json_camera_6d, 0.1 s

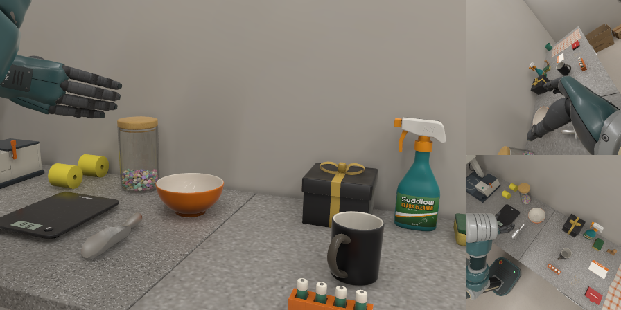R -241 -119 743, 43 0 90, 88 24 -41, 96, tips 15 -12 123, 21 106 124, 4 106 125, -13 107 122, -28 104 102. Camera 364, 1 -97 -24
{"arm": {"position": [-0.241, -0.119, 0.743], "rotation": [0.217, -0.971, -0.101, 0.878, 0.239, -0.415], "gripper": 0.096, "thumb": [0.015, -0.012, 0.123], "index": [0.021, 0.106, 0.124], "middle": [0.004, 0.106, 0.125], "ring": [-0.013, 0.107, 0.122], "little": [-0.028, 0.104, 0.102]}}

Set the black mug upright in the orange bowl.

{"arm": {"position": [-0.193, -0.101, 0.729], "rotation": [0.259, -0.964, -0.051, 0.848, 0.253, -0.466], "gripper": 0.096, "thumb": [0.015, -0.012, 0.123], "index": [0.021, 0.106, 0.124], "middle": [0.004, 0.106, 0.125], "ring": [-0.013, 0.107, 0.122], "little": [-0.028, 0.104, 0.102]}}
